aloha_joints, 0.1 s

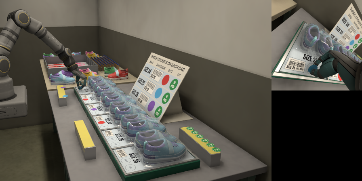R joints -50 34 -21 105 -27 31 84, 478 188 24, -12 6 -99, 87 -47 -14, 0, tips 12 31 105, 18 44 105, 5 37 61. Torso joints 538. Base. Camera 221 -1393 505, 35 89 -30, 93 -36 1
[-0.870, 0.601, -0.371, 1.832, -0.472, 0.542, 1.458, 0.00, 0.012, 0.031, 0.105, 0.018, 0.044, 0.105, 0.005, 0.037, 0.061, 0.538, 0.000, 0.000, 0.000]

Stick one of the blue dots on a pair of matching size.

[-0.889, 0.605, -0.387, 1.838, -0.487, 0.535, 1.479, 0.00, 0.013, 0.031, 0.105, 0.018, 0.044, 0.105, 0.005, 0.037, 0.062, 0.538, 0.000, 0.000, 0.000]
